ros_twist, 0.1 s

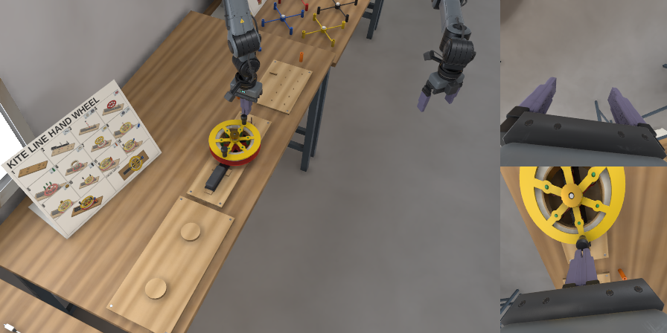R 224 -584 923, 0 0 -100, -71 -71 0, 2. L 462 -18 987, 0 0 -100, 0 100 0, 94. Base. Camera 1260 -938 2097, -55 20 -81, 34 94 0

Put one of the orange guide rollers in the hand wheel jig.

right_twist: {linear: {x: 0.001, y: 0.002, z: 0.013}, angular: {x: 0.00, y: 0.00, z: 0.00}}
right_gripper: {position: 0.006}
left_twist: {linear: {x: 0.000, y: 0.000, z: 0.000}, angular: {x: 0.00, y: 0.00, z: 0.00}}
left_gripper: {position: 0.094}
cmd_vel: {linear: {x: 0.000, y: 0.000}, angular: {z: 0.00}}
